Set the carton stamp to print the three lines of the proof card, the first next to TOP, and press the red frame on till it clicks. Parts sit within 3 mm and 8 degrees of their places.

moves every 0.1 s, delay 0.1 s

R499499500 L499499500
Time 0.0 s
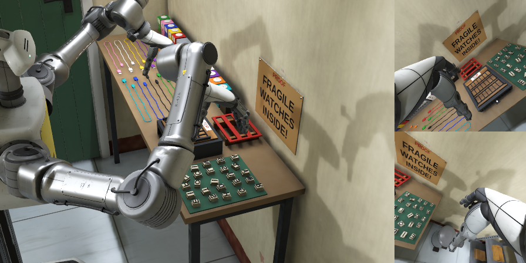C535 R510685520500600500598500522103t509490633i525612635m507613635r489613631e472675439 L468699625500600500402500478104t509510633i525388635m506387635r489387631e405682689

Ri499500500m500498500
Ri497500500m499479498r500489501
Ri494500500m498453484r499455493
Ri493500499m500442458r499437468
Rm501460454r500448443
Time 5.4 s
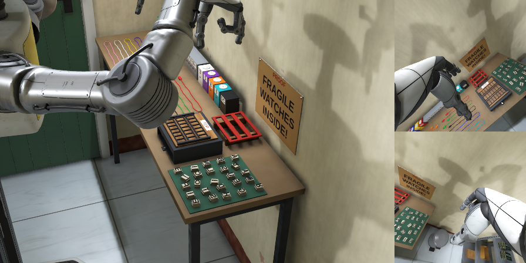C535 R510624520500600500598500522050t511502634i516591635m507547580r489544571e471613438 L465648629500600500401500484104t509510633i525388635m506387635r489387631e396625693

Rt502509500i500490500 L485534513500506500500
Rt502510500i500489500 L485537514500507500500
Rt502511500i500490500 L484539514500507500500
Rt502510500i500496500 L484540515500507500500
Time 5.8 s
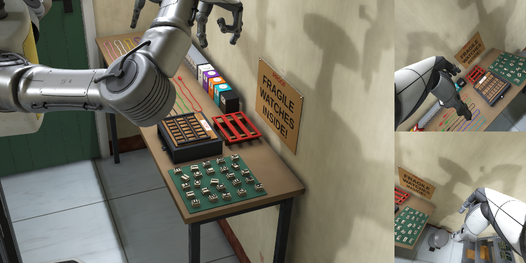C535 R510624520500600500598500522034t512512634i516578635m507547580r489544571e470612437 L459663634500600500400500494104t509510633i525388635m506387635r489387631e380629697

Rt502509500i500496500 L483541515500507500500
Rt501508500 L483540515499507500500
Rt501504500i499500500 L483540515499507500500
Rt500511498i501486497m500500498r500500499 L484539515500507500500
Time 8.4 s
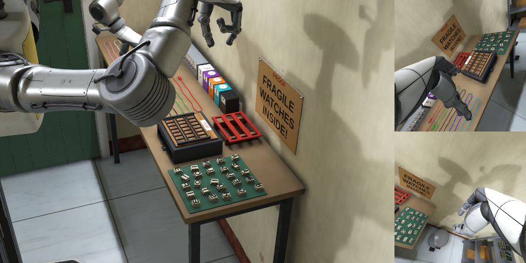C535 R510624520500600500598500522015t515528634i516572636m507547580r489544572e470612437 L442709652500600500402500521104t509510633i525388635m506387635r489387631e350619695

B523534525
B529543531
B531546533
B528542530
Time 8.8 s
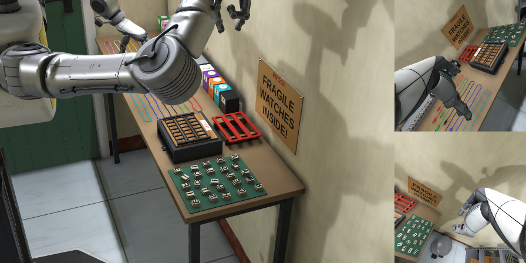C535 R518625547500600500596500529015t515528634i516572636m507547580r489544572e482612459 L440709674500600500401500514104t509510633i525388635m506387635r489387631e346620708

B522532523
B513518514
L497494490
hold
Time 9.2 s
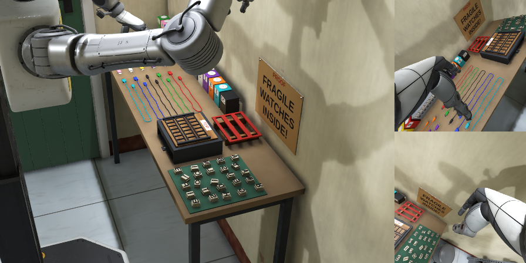C535 R522624571500600499594500535015t515528634i516572636m507547580r489544572e493612481 L437709693500600499400500508104t509510633i525388635m506387635r489387631e341618722

hold
hold
hold
hold
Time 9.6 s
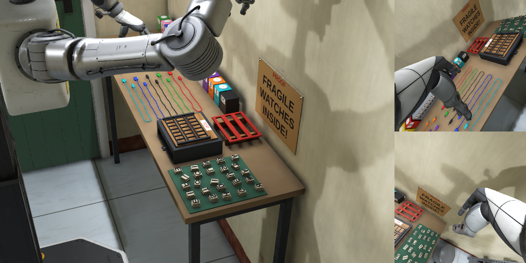C535 R521624567500600500594500535015t515528634i516572636m507547580r489544572e493612482 L437708689500600500400500508104t509510633i525388635m506387635r489387631e340619722

hold
hold
hold
hold
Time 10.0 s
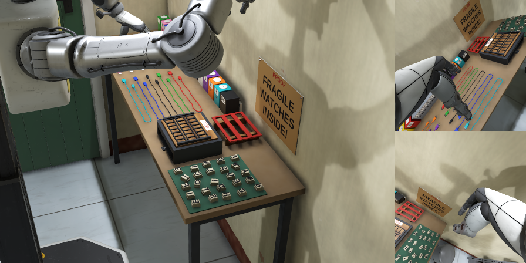C535 R522624569500600500594500535015t515528634i516572636m507547580r489544572e493612482 L437709691500600500400500508104t509510633i525388635m506387635r489387631e340619722

hold
R499501502501500500500
R497503506503500502500
R495506510507500504500
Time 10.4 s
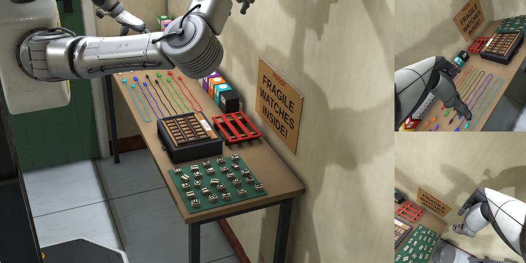C535 R522625570500600501594500535015t515528634i516572636m507547580r489544572e493612482 L437709691500600500400500508104t509510633i525388635m506387635r489387631e340619722

R493510516511500506500e503510501
R490513523515500509500e503512500
R486515529519501513500e503515499
R482514534523503517500e504519499
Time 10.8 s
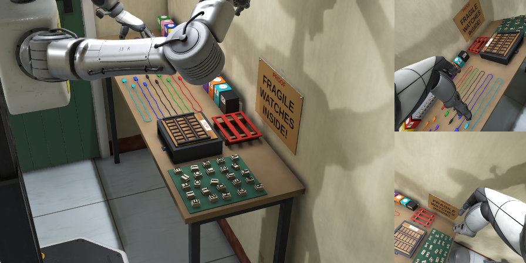C535 R518629579489598517594504535015t515528634i516572636m507547580r489544572e494616483 L437709691500600500400500508104t509510633i525388635m506387635r489387631e340619722

R478513537526504521500e504524498
R475510538529506526500e504528498
R473506538531508532500e503531497
R473498537533510538500e502533496
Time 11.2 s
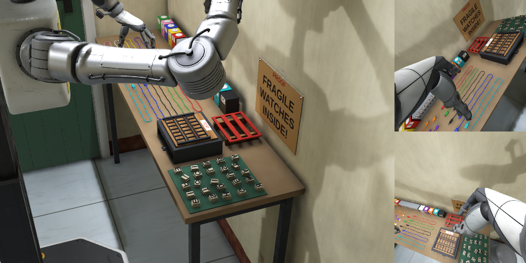C535 R508633596463577552592522533015t515528634i516572636m507547580r489544572e496624482 L437709691500600500400500508104t509510633i525388635m506387635r489387631e340619722

R477491533534512545500e501537496
R484485527534514551500e499540495
R493480520534515557500e497542494
R499473511534515561500e495543494
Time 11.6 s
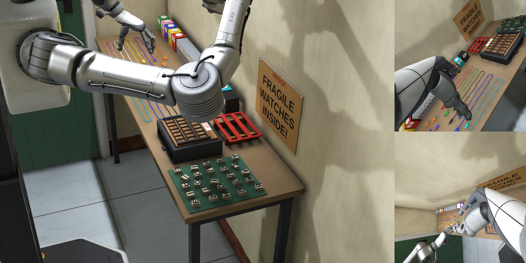C535 R500628610445523580576555536015t515528634i516572636m507547580r489544572e496637481 L437709691500600500400500508104t509510633i525388635m506387635r489387631e340619722

R504467501534513563500e493541493
R510466492534511565500e492539494
R520473483533511568500
R532486476531510570500
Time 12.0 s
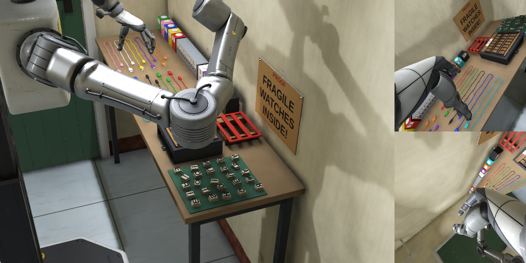C535 R504611611485439578513577563015t515528634i516572636m507547580r489544572e494652478 L437709691500600500400500508104t509510633i525388635m506387635r489387631e340619722

R541503470531510571500
R546521466530511572500
R546540464529512572500
R541557463527513570500e482536493
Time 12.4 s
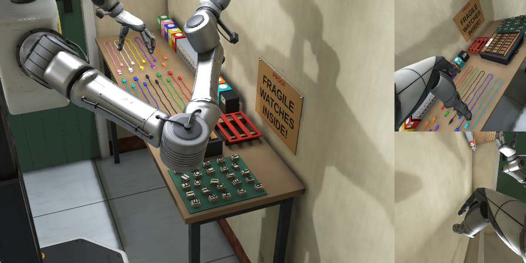C535 R524614598564439546466530589015t515528634i516572636m507547580r489544572e489665474 L437709691500600500400500508104t509510633i525388635m506387635r489387631e340619722

R532571462525515567500e481533493
R520580462523518564500e481529493
R508587463521520561500e481528494
R497595462520522560500e478529494
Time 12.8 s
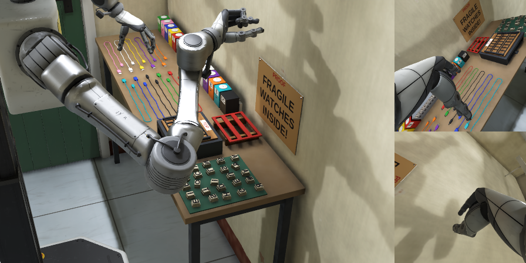C535 R538646582598509517486471595015t515528634i516572636m507547580r489544572e481678470 L437709691500600500400500508104t509510633i525388635m506387635r489387631e340619722

R491603460519525559500e473534494
R487604459518527554500e468537495
R482597461516528548500e466537496
R476586464513527542500e466533497
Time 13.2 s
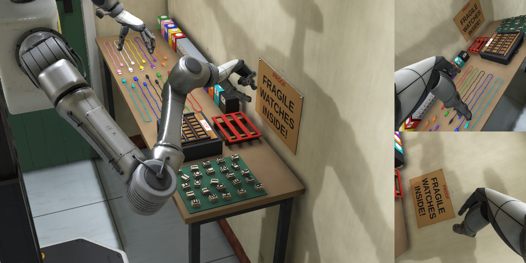C535 R533691565565576500547460578015t515528634i516572636m507547580r489544572e469692467 L437709691500600500400500508104t509510633i525388635m506387635r489387631e340619722

R472575467510525537500e468528497
R470563471508523531500e470523497
R471552476506521526500e475518498
R475540480504517521500 L499499499
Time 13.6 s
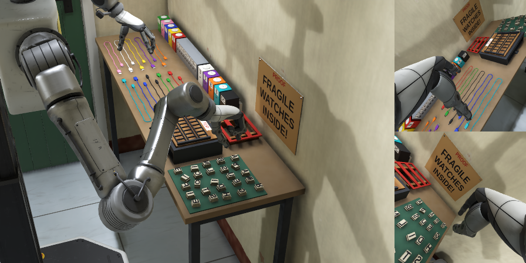C535 R520721553521598499584483551015t515528634i516572636m507547580r489544572e455704465 L437709691500600500400500508104t509510633i525388635m506387635r489387631e340619722

R480530485502513515500
R485519490501509510500
R491510494500505506500
hold
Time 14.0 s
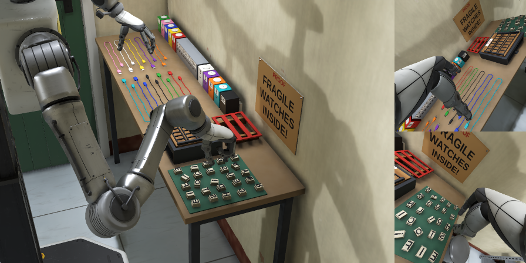C535 R512732548501600500593499536015t515528634i516572636m507547580r489544572e447708464 L437709691500600500400500508104t509510633i525388635m506387635r489387631e340619722

hold
hold
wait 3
R500499500
hold
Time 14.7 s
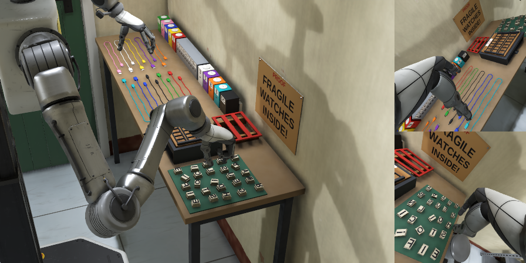C535 R512733548500600500594500535015t515528634i516572636m507547580r489544572e447709464 L437709691500600500400500508104t509510633i525388635m506387635r489387631e340619722

hold
R499500499
R498498499
R497493499
